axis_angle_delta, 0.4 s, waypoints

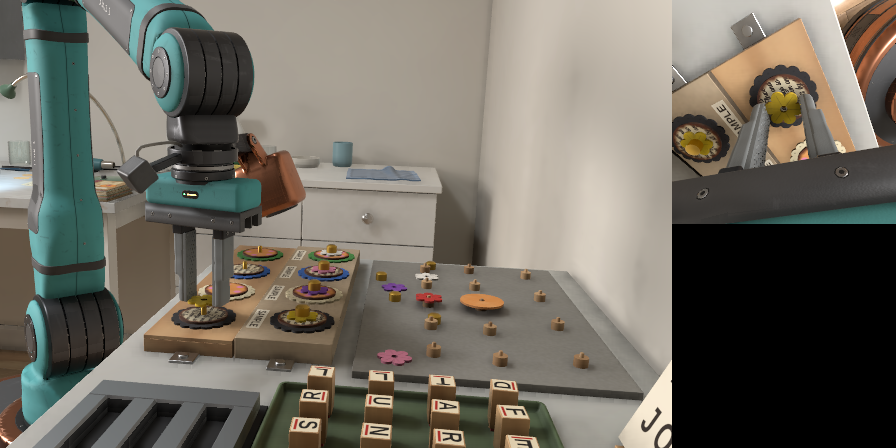R 489 -268 48, 0 0 -100, -100 0 0, 29. Camera 847 -838 264, -34 92 -21, 93 36 3

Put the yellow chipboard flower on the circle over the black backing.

position: 0.0 0.0 -0.8; gripper: 2.5
